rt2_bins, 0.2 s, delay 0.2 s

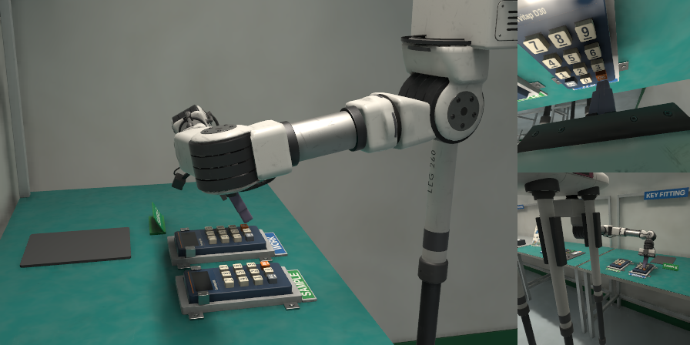R 454 -344 60, -47 5 -88, -12 -99 0, 0. Base. Camera 844 863 508, -32 -91 -27, -94 33 0

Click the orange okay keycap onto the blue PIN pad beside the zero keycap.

0 141 127 153 128 128 128 162 128 128 128
